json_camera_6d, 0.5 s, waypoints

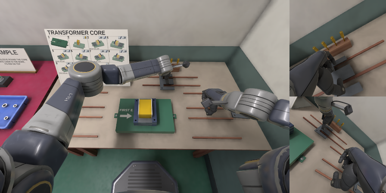R 269 45 550, 0 57 82, 0 -82 57, 16, tips 17 25 107, 17 69 107, 7 44 74, -10 40 66, -21 39 59. L 137 -110 747, 20 56 80, -1 82 -57, 28, tips 16 -17 106, 16 -77 107, 6 -44 74, -10 -40 66, -22 -39 59. Base. Head 0 55. Camera 591, 0 -57 -82
{"right": {"position": [0.269, 0.045, 0.550], "rotation": [-1.000, 0.000, 0.002, 0.001, -0.823, 0.568], "gripper": 0.016, "thumb": [0.017, 0.025, 0.107], "index": [0.017, 0.069, 0.107], "middle": [0.007, 0.044, 0.074], "ring": [-0.010, 0.040, 0.066], "little": [-0.021, 0.039, 0.059]}, "left": {"position": [0.137, -0.110, 0.747], "rotation": [0.979, -0.109, -0.172, -0.009, 0.820, -0.572], "gripper": 0.028, "thumb": [0.016, -0.017, 0.106], "index": [0.016, -0.077, 0.107], "middle": [0.006, -0.044, 0.074], "ring": [-0.010, -0.040, 0.066], "little": [-0.022, -0.039, 0.059]}, "base": [0.000, 0.000, 0.000], "head": [-0.001, 0.961]}

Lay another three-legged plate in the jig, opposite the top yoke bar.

{"right": {"position": [0.269, 0.045, 0.550], "rotation": [-1.000, 0.000, 0.003, 0.001, -0.823, 0.568], "gripper": 0.016, "thumb": [0.017, 0.025, 0.107], "index": [0.017, 0.069, 0.107], "middle": [0.007, 0.044, 0.074], "ring": [-0.010, 0.040, 0.065], "little": [-0.021, 0.039, 0.059]}, "left": {"position": [0.136, -0.091, 0.776], "rotation": [0.977, -0.109, -0.184, -0.018, 0.816, -0.577], "gripper": 0.028, "thumb": [0.016, -0.017, 0.106], "index": [0.016, -0.077, 0.107], "middle": [0.006, -0.043, 0.073], "ring": [-0.010, -0.040, 0.066], "little": [-0.022, -0.039, 0.060]}, "base": [0.000, 0.000, 0.000], "head": [-0.001, 0.961]}
